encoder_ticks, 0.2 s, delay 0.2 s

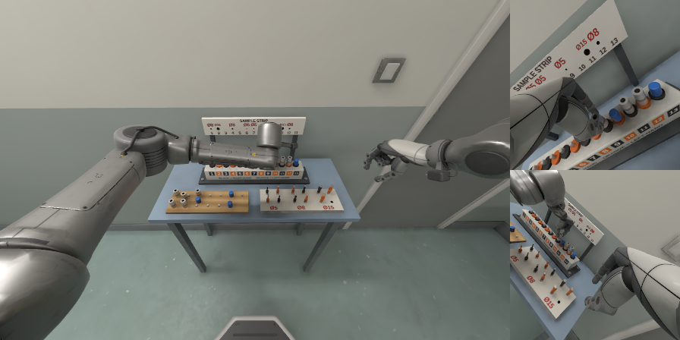R joints 16 108 -21 121 -91 29 -163, 510 -359 231, 19 7 -98, 92 34 21, 17, tips 15 28 134, 17 73 135, 7 47 80, -11 44 72. L joints 80 25 -86 90 38 -75 94, 727 -61 109, 11 1 -99, -99 0 -11, 6, tips 16 -36 134, 17 -67 135, 7 -49 68, -11 -46 60. Torso joints 723. Base. Head 0 43. Camera 138 -3 594, 72 0 -69, 0 -100 0
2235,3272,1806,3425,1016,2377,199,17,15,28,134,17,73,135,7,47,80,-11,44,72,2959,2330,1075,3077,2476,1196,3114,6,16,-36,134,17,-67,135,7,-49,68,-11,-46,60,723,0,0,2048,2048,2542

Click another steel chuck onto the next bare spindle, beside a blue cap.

2237,3268,1806,3422,1019,2382,195,17,15,28,134,16,74,135,6,47,80,-11,44,72,2960,2317,1068,3039,2519,1219,3093,0,20,-57,127,20,-45,127,7,-48,67,-11,-46,61,722,0,0,2048,2048,2541
